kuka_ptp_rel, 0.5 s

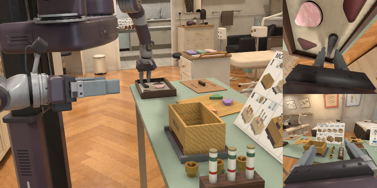R joints 102 69 14 115 -129 -75 159, 201 -336 280, 87 49 -7, 49 -86 13, 94. L joints 74 73 44 31 -35 21 71, 157 693 46, -13 30 -94, -91 -41 0, 31. Torso joints 878. Base. Camera 361 -947 430, -13 95 -27, 99 12 -5

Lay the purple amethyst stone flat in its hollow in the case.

R: PTP_REL {A1 0.02, A2 -0.04, A3 0.02, A4 0.06, A5 -0.01, A6 0.04, A7 -0.05}
L: PTP_REL {A1 -9.07, A2 -12.05, A3 4.15, A4 10.34, A5 2.77, A6 -4.00, A7 -8.06}
L: GRIP(79.9)
